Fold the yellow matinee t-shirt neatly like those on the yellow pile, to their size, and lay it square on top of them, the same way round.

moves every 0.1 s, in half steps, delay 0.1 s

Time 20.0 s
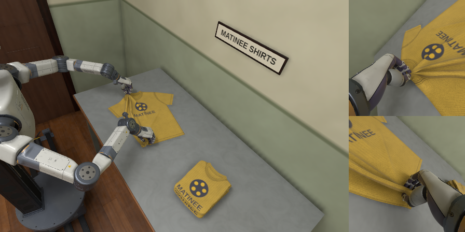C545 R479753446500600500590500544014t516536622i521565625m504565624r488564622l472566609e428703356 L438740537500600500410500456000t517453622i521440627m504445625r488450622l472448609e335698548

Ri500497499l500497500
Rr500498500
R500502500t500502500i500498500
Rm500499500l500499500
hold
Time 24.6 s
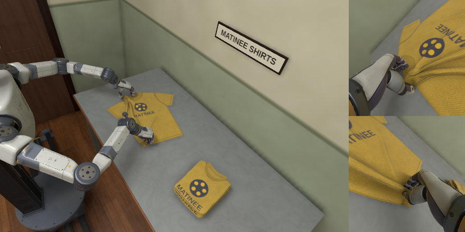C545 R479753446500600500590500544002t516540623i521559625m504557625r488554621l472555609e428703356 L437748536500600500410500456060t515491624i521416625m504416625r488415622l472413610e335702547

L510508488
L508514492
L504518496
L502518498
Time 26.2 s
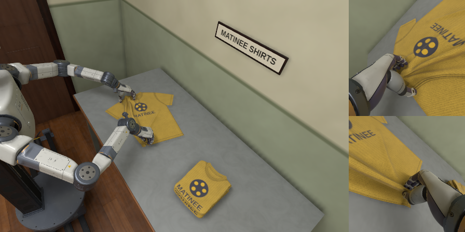C545 R479753446500600500590500544002t516540623i521559625m504557625r488554621l472555609e428703356 L437753533501600500410501456085t515502624i521404625m504401625r487405622l472405607e334705546

L494504498t501507499i500496500m500493500r500495500l500495498
L494504498t500505499
L494502498t500506498i500495499m500494500r500495500l500495497
L494502498500500502500t500501500i500496499
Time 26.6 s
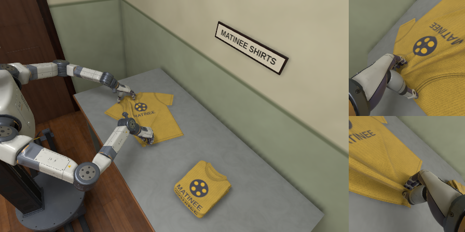C545 R479753446500600500590500544002t516540623i521559625m504557625r488554621l472555609e428703356 L436753532501600500410501456096t515510623i521399625m504394625r487399622l472400605e333705546

L494502498t500502499i500495498m500495500r500495500l500496498
L494504496i500498499l500499499
Lt499500500i500499500m500499501l500499500
L498502498
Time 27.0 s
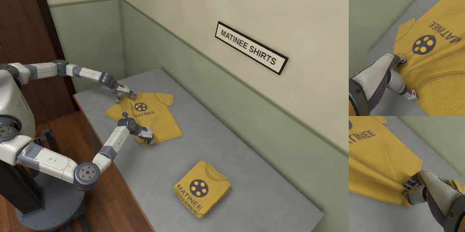C545 R479753446500600500590500544002t516540623i521559625m504557625r488554621l472555609e428703356 L434753532500600500410500456096t515512623i521394624m504389625r487394622l472397603e332705547

Lt500500501m500503501
Lm500504500
Lm500505500
Lm500505500
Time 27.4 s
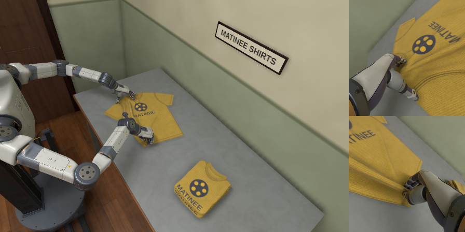C545 R479753446500600500590500544002t516540623i521559625m504557625r488554621l472555609e428703356 L434753531500600500410500456096t515513623i521394624m504390625r487393622l472396602e332705547

Lm500505501
hold
Lm500504501
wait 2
L500498500m500503501
L500492500e502488504
L500486500m500503501
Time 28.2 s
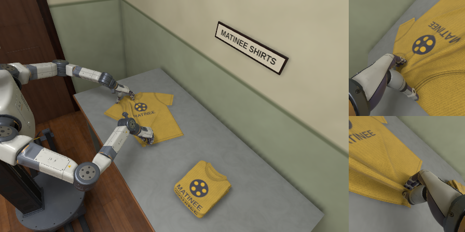C545 R479753446500600500590500544002t516540623i521559625m504557625r488554621l472555609e428703356 L434753531500600500410500456096t515512623i521394624m504395625r487393622l472396602e332704547

L502482500t500495502i500502501m500503500r500502500l500501501
L502484502t500493502i500505502m500504500r500505500l500503502
L506488504t500491501i500506501m500506499r500507500l500505503
L506494504t500489500i500512501m500511500r500511500l500509505
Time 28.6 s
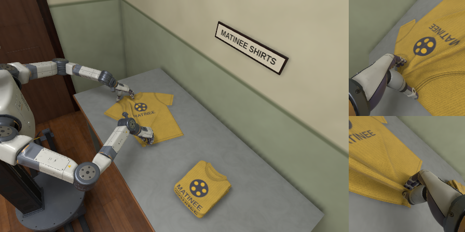C545 R479753446500600500590500544002t516540623i521559625m504556625r488554621l472555609e428703356 L434750531500600500410500456093t515506625i521397625m504399626r487397622l472398604e333702547

L506498502t500490500m500511500r500511500l500510504
L506498502t500496500i500506499m500505500r500510500l500508503
L508498502t500496500i500505499m500505500r500504500
L506500502t500496500i500498500m500501500r500503500l500502501
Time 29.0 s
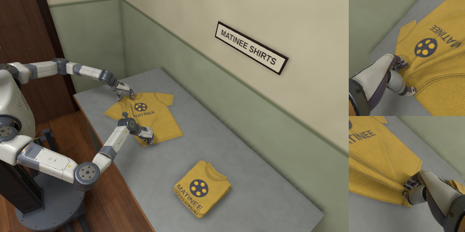C545 R479753446500600500590500544002t516540623i521559625m504556625r488554621l472555609e428703356 L436749532500600500410500456073t515497625i521409626m504409625r487410622l472409608e334702547

L504502502t499500500i500498500r500501500
Lt500499500i500501500m500501500
Lt500494500i500506500m500502500r500501500
L500504500t500501500i500499500m500501500
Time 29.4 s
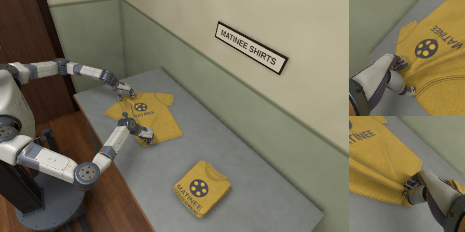C545 R479753446500600500590500544002t516540623i521559625m504556625r488554621l472555609e428703356 L436749532500600500410500456069t515495625i521410626m504411626r487411622l472410609e334702547

L500506500t500500499i500498500m500501500
L500506500t500502500i500501500
L500506500
L500508500
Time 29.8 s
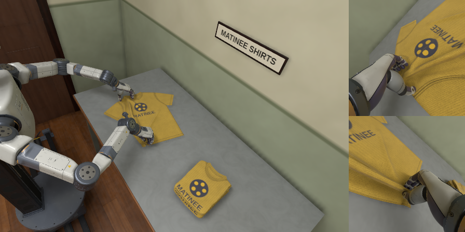C545 R479753446500600500590500544002t516540623i521559625m504556625r488554621l472555609e428703356 L436750532500600500410500456067t515494624i521411626m504412626r487412622l472410609e334703547

L502510500
L502510500
L502510500
L500510500
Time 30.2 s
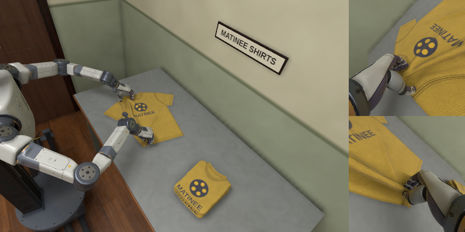C545 R479753446500600500590500544002t516540623i521559625m504556625r488554621l472555609e428703356 L436752532500600500410500456066t515494625i521412626m504413626r487412622l472410609e334703546

L500508500t500499500i500498500m500501500r500505500l500504500
L500506500t500493500i500501500m500502500
L500506500t500488500i500504500m500504500
Lt500488499i500505499l500501500
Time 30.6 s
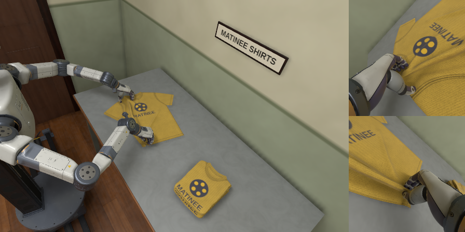C545 R479753446500600500590500544002t516540623i521559625m504556625r488554621l472555609e428703356 L436753532500600500410500456063t515490625i521412626m504413625r487416622l472414609e334704546

Lt500493499i500505499m500505499r500503500l500503500
Li500503500r500503500l500504500
Lt500503500i500501500m500502500r500501500l500501500
Lt500507500i500499500m500498500r500497500l500498500
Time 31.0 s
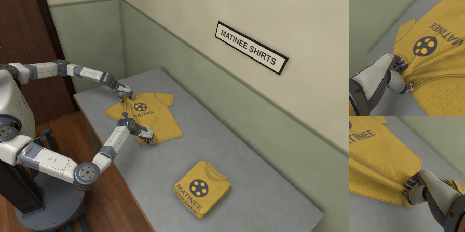C545 R479753446500600500590500544002t516540623i521559625m504556625r488554621l472555609e428703356 L436753532500600500410500456049t515481624i521417625m504418624r488419622l472418609e334704546

Lt500509501i500498500m500497501r500496500l501498500
Lt500508500l501498500
Lt500507500i500498500l500498500
Lm500498501
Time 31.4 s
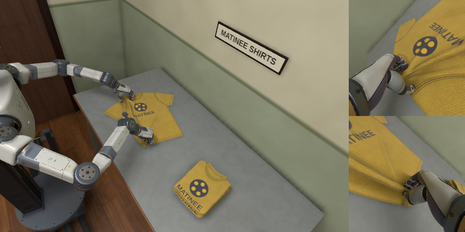C545 R479753446500600500590500544002t516540623i521559625m504556625r488554621l472555609e428703356 L436753532500600500410500456059t515490624i521416625m504416625r487415622l473415609e334704546

Lt500503500l500498500
Lt500497500i500501500m499500500r500506500l500506500
Lt500490500i500504500m500502500l500506500
Lt501484500i500507500m500503500
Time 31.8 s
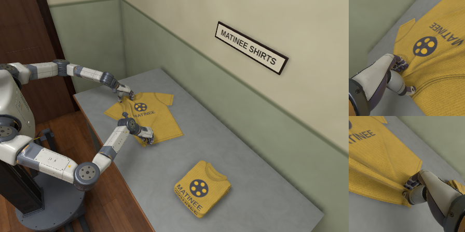C545 R479753446500600500590500544002t516540623i521559625m504556625r488554621l472555609e428703356 L436753532500600500410500456059t515490624i521416625m504416625r487419622l473418609e334704546

L500504502t501484499i500508500m500504500r500502500l500502500
Lt501487498i500508499m500506499r500503500l500503500
Li500507499m500507499r500506500l500506500
Li500506500m500506500r500507500l500506500
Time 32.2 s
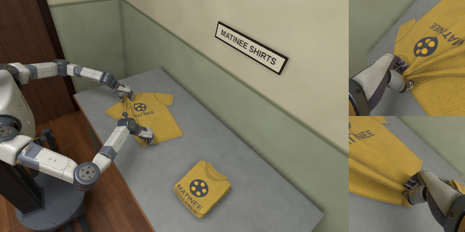C545 R479753446500600500590500544002t516540623i521559625m504556625r488554621l472555609e428703356 L436753532500600500410500456035t516474623i521425625m504423624r488424622l473422609e334704546

Lt499501501r500506500l500505500
Lt500498500i500504500m500503500r500504500l500504500
Lt500496500i500505499m500504500r500504500l500504500
Lt500493499i500506499m500504500
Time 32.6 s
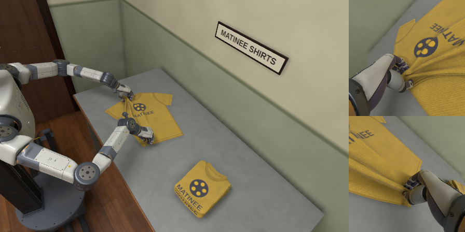C545 R479753446500600500590500544002t516540623i521559625m504556625r488554621l472555609e428703356 L436753532500600500410500456028t516472623i521429625m504428624r488430622l472428609e334704546

Lt500492498i500506499m500504500r500503500l500503500
Lt500493499i500505500m500504500r500503500l500503500
Lt500494499i500505500m500504500r500503500l500503500
Lm500503500r500503500l500503500
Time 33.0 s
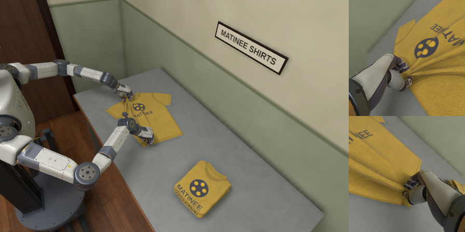C545 R479753446500600500590500544002t516540623i521559625m504556625r488554621l472555609e428703356 L436753532500600500410500456015t516464622i521435624m504433624r488434622l472432609e334704546

Lt500496499i500505499m500503500r500504500l500504500
Lt500496499m500503500l500504500
Lt500496499i500504499m500503500r500503500
Lm500503500r500502500l500502500
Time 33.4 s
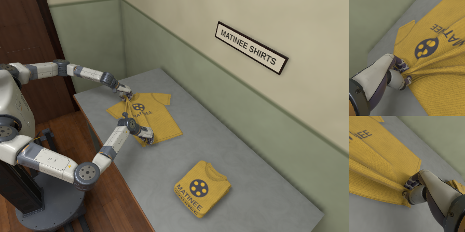C545 R479753446500600500590500544002t516540623i521559625m504556625r488554621l472555609e428703356 L436753532500600500410500456008t516461621i521438624m504437624r488438622l472436609e334704546

Lt500496499i500504499r500502500l500502500
hold
Lm500501500r500502500
Lt500496499i500503500m500502500l500501500
hold
Li500504499r500501500l500501500
Lt500495499i500505499m500502500r500502500l500502500
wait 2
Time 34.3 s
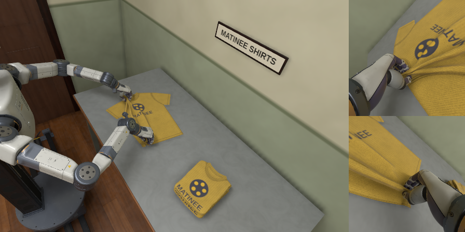C545 R479753446500600500590500544002t516540623i521559625m504556625r488554621l472555609e428703356 L436753532500600500410500456005t516460622i521441625m504440624r488443622l472441609e334704546

Lt500494498i499505499m500502500r500502499l500501500
Lt500493498m500503500l500501500
hold
Li500506498m500503499r500502500l500501500
Lt500492497l500502500
R500502500 L500502500
R502494500 L500494502
R502486500 L502486502
R504478500 L504478502
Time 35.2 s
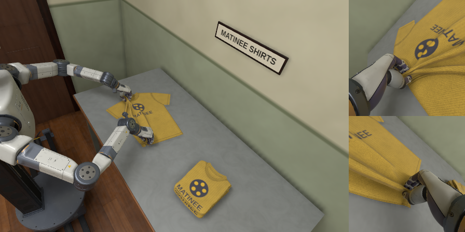C545 R479752446500600500590500544002t516540623i521559625m504556625r488554621l472555609e428702356 L436752533500600500410500456004t516460622i521441625m504441624r487444622l472443609e334704546

R504474500 L502472502
R504470500 L502468504
R504468500 L502468504
R506466500e508478502 L504468504
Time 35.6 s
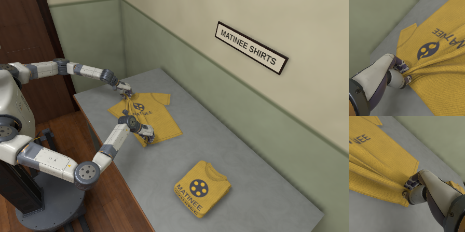C545 R479747446500600500590500544002t516540623i521559625m504556625r488554621l472555609e429700356 L437747533500600500410500456004t517460622i521441625m504441624r487444622l472443609e335701547

R506464500 L506464504
R506462502 L506462504
R506462502 L504462502
R508460502 L506460504
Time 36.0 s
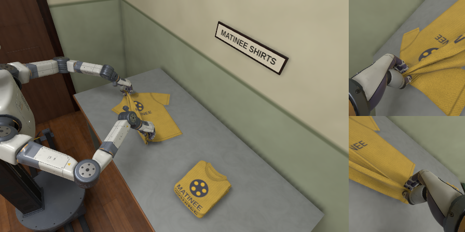C545 R481739446500600500590500544002t516540623i521559625m504556625r488554621l472555609e430696356 L438739534500600500410500456004t517460622i521441625m504441624r487444622l472443609e336698547

R508460502t500509497 L506458504e508476504
R508456504 L508456506
R508458502 L508458506
R508456504i499494498 L508458504
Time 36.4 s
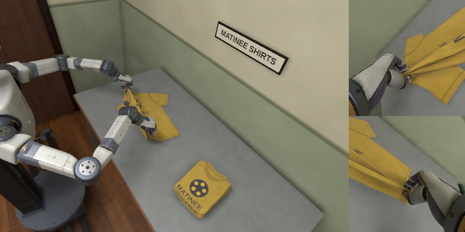C545 R482730446500600500590500544002t516541623i521559625m504556625r488554621l472555609e432692358 L439730535500600500410500456004t517460622i521441625m504441624r487444622l472443609e338694548

R510458504 L508458504
R510456504 L510456506
R510458504 L510458506
R510460504 L510460504
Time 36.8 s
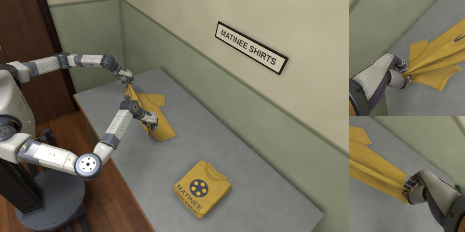C545 R484721447500600500590500544002t516541623i520559625m504556625r488554621l472555609e433689360 L441721536500600500410500456004t517460622i521441625m504441624r487444622l472443609e341690547

R510460504 L510460504
R510462504e506476512 L510460504
R510462506e506472512 L510462504
R510466506e504478510 L510466504
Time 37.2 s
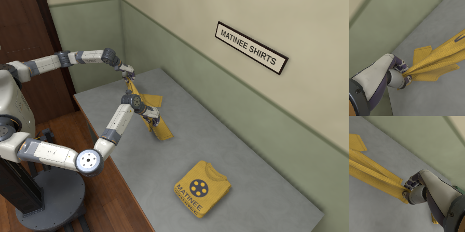C545 R486713448500600500590500544002t516541623i520559625m504556625r488554621l472555609e434684363 L443713537500600500410500456004t517460622i521441625m504441624r487444622l472443609e344686547

R510468504 L510468504
R508470504t501509497 L508472504
R508472504 L508472504
R506478504 L506476504
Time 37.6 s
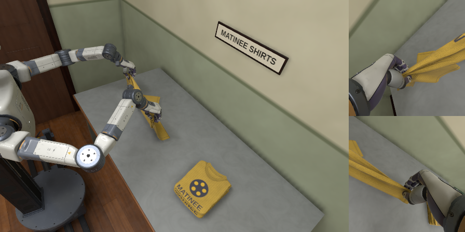C545 R488707449500600500590500544002t516541623i520559625m504556625r488554621l472555609e434681365 L445707538500600500410500456004t517460622i521441625m504441624r487444622l472443609e346683546

R506482504i500493498 L506482502
R502490502r500499500 L504490500
hold
Rm500496499l501499500
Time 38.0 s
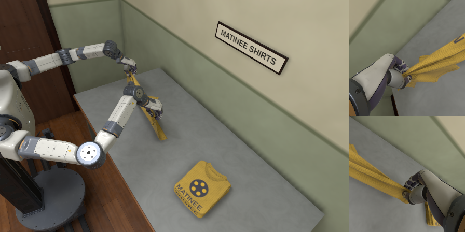C545 R489704450500600500590500544002t516541623i521559625m504556625r488553621l472555609e435680366 L446704538500600500410500456004t517460622i521441625m504441624r487444622l472443609e347682545

R500500500
hold
Rt501510497
Ri500493498
hold
Rm500496498r500499500l500499500
Rt500510496i499492497m500495498
hold
hold
Rt501511496
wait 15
R500498500 L498498500
R494492496 L494490498
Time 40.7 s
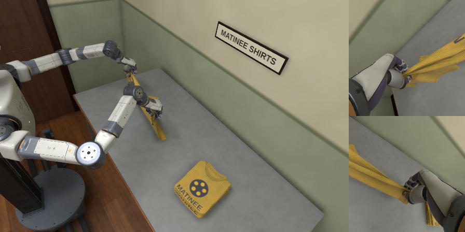C545 R489704450500600500590500544002t516541623i521559625m504556625r488552621l473554609e435680366 L446704538500600500410500456004t517460622i521441625m504441624r487444622l472443609e347682545

R488482494 L488482496
R482476490 L482476492e486484510
R480472490 L478472490e486484510
R478470488 L478470490
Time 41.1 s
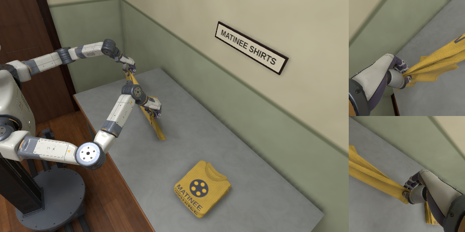C545 R486700449500600500590500544002t516541623i521559625m504556625r488552621l473554609e435678364 L443700537500600500410500456004t517460622i521441625m504441624r487444622l472443609e345679547

R476468488 L476470488
R474470488 L474468486
R472466486 L470466486
R468464484 L468464486
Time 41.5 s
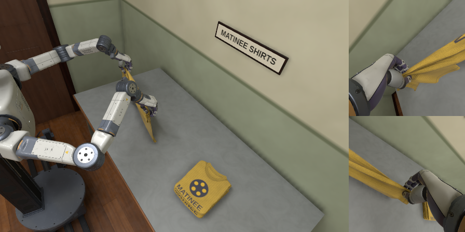C545 R481694446500600500590500544002t516541623i521559625m504556625r488552621l473554609e434676361 L438694534500600500410500456004t517460622i521441625m504441624r487444622l472443609e343677548

R466462483 L466464483
R464464483 L466464481
R464466481 L464464481
R464466479 L462464481
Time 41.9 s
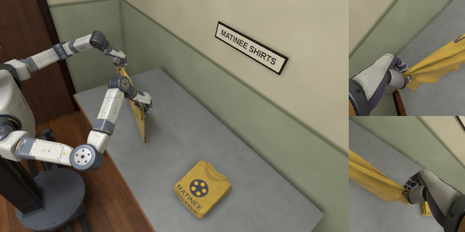C545 R474686443500600500590500544002t516541623i521559625m504556625r488552621l473554609e434673358 L431686531500600500410500456004t517460622i521441625m504442624r487444622l472443609e340675550

R462466481 L460466481
R458466479 L460468479
R458470479 L458470479
R458472479 L456472479e482480508
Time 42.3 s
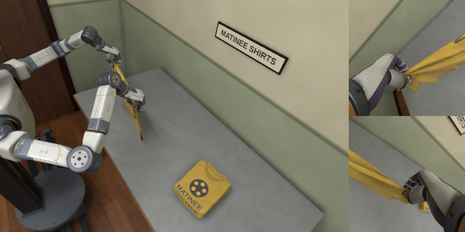C545 R466679438500600501590499544002t516541623i521559625m504556625r488552621l473554609e433670355 L423679526500600500410500456004t517460622i521441625m504442624r487444622l472443609e337672551

R456474479e494480480 L456474479
R454476477e494482482 L456476477
R454476477e494484484 L454476477e480480508
R456478477e492478480 L454478477e472470510
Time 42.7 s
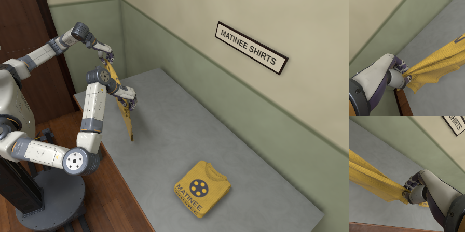C545 R456674434500600500590499544002t516541623i521559625m504556625r488552621l473554609e432667351 L413674522500600500410500455004t517460622i521441625m504442624r487444622l472443609e333668553

R454478477e490470474 L454478477e466464509
R452480475e490472476 L454480477e468464506
R454480475e488472476 L454480477e472472506
R456482477e486468474 L454482477e472472504
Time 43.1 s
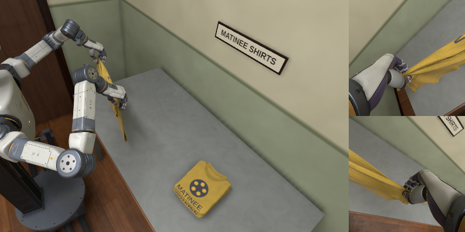C545 R447669429500600501590499544002t516541623i521559625m504556625r488552621l473554609e430662345 L404669517500600500410500455004t517460622i521441625m504442624r487444622l472443609e326662555

R456484477e484466474 L456484477e470470504
R456486479e484468474 L456486479e468470502
R456486479e486474478 L456486479e468470500
R458488479e484476480 L458488479e474478502
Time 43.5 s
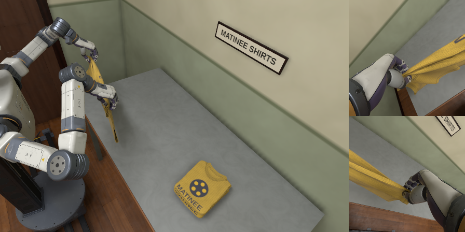C545 R438666425500600500590499544002t516541623i521559625m504556625r488552621l473554609e426655340 L394666513500600500410500456004t517460622i521441625m504442624r487444622l472443609e320655555

R460490479e484474478 L460490481e480488500
R464492481e486480482 L464492481e478484500
R466492481 L464492481e474478500
R468494484 L466492483e476482500
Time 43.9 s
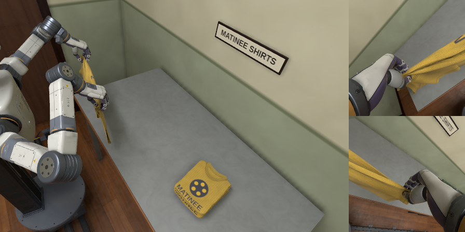C545 R429664421500600500590500544002t516541623i521559625m504556625r488552621l473554609e423652336 L386664509500600500410500455004t517460622i521441625m504442624r487444622l472443609e315651555

R470494486e490488488 L470494486
R472496488e486482486 L474498488
R478498488e486484486 L478498490
R486500492e492492492 L486498494
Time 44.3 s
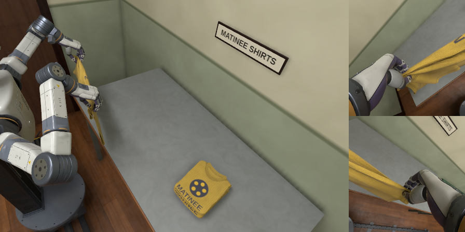C545 R423663418500600501590500544002t516541623i521559625m504556625r488552621l473554609e421649333 L380663506500600500410500456004t517460622i521441625m504442624r487444622l472443609e312650556

Re496494498
hold
hold
hold
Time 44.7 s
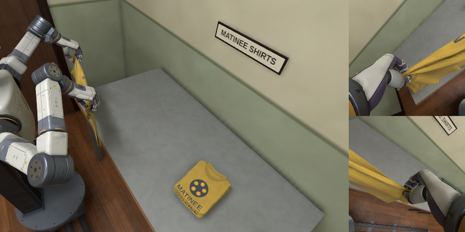C545 R422663417500600500590500544002t516541623i521559625m504556625r488552621l473554609e420648332 L379663505500600500410500456004t517460622i521441625m504442624r487444622l472443609e312650556

hold
hold
hold
hold
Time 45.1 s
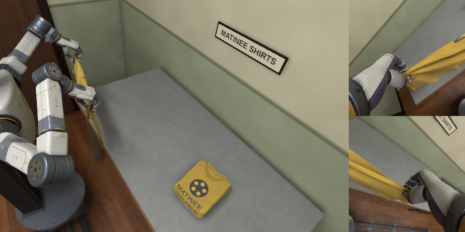C545 R422663417500600500590500544002t516541623i521559625m504556625r488552621l473554609e420648332 L379663505500600500410500456004t517460622i521441625m504442624r487444622l472443609e312650556

hold
hold
hold
hold
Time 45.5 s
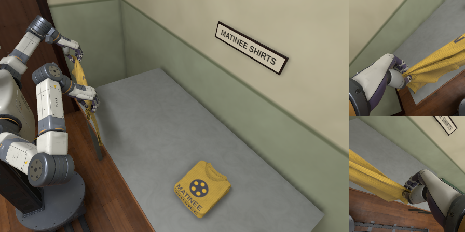C545 R422663417500600500590500544002t516541623i521559625m504556625r488552621l473554609e420648332 L379663505500600500410500456004t517460622i521441625m504442624r487444622l472443609e312650556

hold
hold
hold
hold
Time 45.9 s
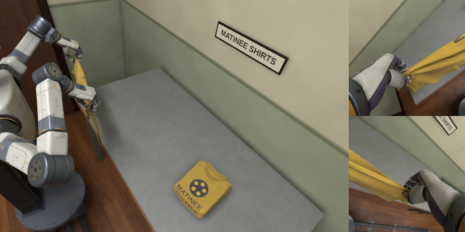C545 R422663417500600500590500544002t516541623i521559625m504556625r488552621l473554609e420648332 L379663505500600500410500456004t517460622i521441625m504442624r487444622l472443609e312650556

hold
hold
hold
hold
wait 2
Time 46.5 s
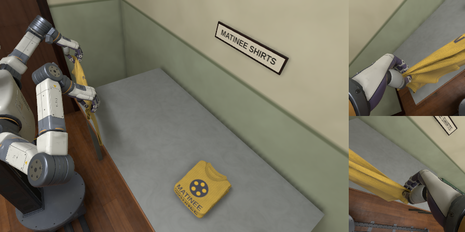C545 R422663417500600500590500544002t516541623i521559625m504556625r488552621l473554609e420648332 L379663505500600500410500456004t517460622i521441625m504442624r487444622l472443609e312650556

hold
R494504498 L494504496
R488508494 L488510494
R484514492 L484516492
R482520492 L482520492
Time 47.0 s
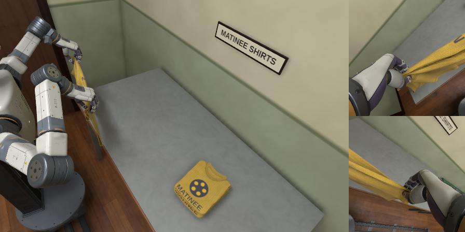C545 R420665416500600500590500544002t516541623i521559625m504556625r488552621l473554609e420649331 L377665504500600500410500456004t517460622i521441625m504442624r487444622l472443609e311650556

R486524492 L486524494
R490524496 L490524496
R500522500 L500522500
R510522504 L510520504
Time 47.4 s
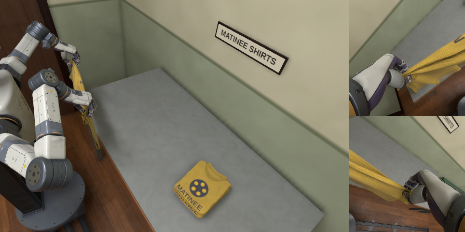C545 R418670415500600501590500544002t516541623i521559625m504556625r488552621l473554609e420651330 L375670503500600500410500456004t517460622i521441625m504442624r487444622l472443609e309652557

R522518510 L520518510
R530516514 L528516514
R536514519 L536514519
R540514519 L540516521
